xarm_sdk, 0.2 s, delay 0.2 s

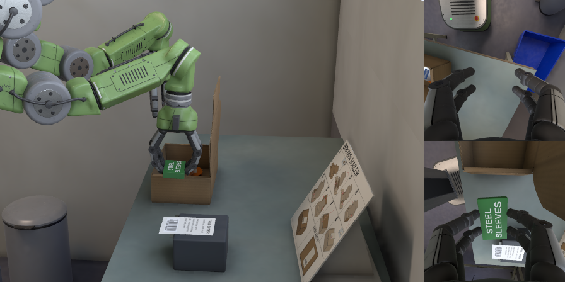R 409 -117 922, -6 -3 -100, 98 -18 -6, 45, tips 18 -32 146, 18 29 146, -18 30 146, -18 -31 146. L 411 383 898, 0 -13 -99, 1 99 -13, 70, tips 19 43 146, 18 -43 147, -18 -44 147, -18 43 147. Base. Camera 276 -1533 1519, 14 92 -35, 99 -15 0
right.set_servo_cartesian([408.6, -116.5, 922.3, -176.7, 2.3, 79.5])
right.set_gripper_position(303)
right.move_thumb(18.2, -32.2, 146.0)
right.move_index(18.4, 28.8, 145.9)
right.move_middle(-18.4, 29.7, 146.2)
right.move_ring(-18.4, -31.1, 146.4)
left.set_servo_cartesian([411.1, 383.0, 898.2, -172.3, -0.2, 179.5])
left.set_gripper_position(473)
left.move_thumb(18.9, 43.1, 146.2)
left.move_index(18.4, -43.0, 146.6)
left.move_middle(-18.4, -43.8, 146.9)
left.move_ring(-18.4, 43.4, 146.7)
base.move(0.0, 0.0, 0.0)

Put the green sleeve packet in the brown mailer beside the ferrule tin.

right.set_servo_cartesian([417.5, 2.3, 919.6, -177.9, 1.5, 76.7])
right.set_gripper_position(204)
right.move_thumb(18.2, -23.7, 144.5)
right.move_index(18.4, 17.9, 143.1)
right.move_middle(-18.4, 17.0, 143.5)
right.move_ring(-18.4, -18.4, 143.4)
left.set_servo_cartesian([411.5, 383.1, 898.0, -172.3, -0.2, 179.5])
left.set_gripper_position(477)
left.move_thumb(18.9, 43.7, 146.2)
left.move_index(18.4, -43.3, 146.6)
left.move_middle(-18.4, -44.1, 146.9)
left.move_ring(-18.4, 43.7, 146.7)
